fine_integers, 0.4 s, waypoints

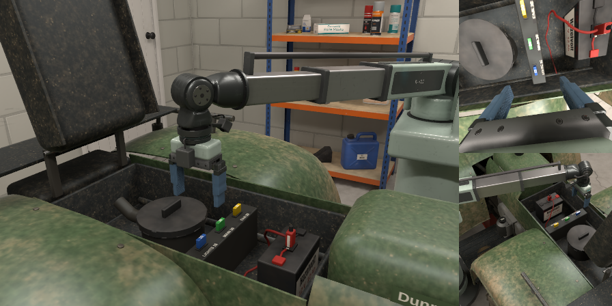R 430 820 253, 0 0 -100, -100 0 0, 94. Camera -3 1394 625, 49 -79 -37, -86 -52 -2
42976,82024,25295,-22198,22220,-51,9400

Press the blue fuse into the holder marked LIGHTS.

done
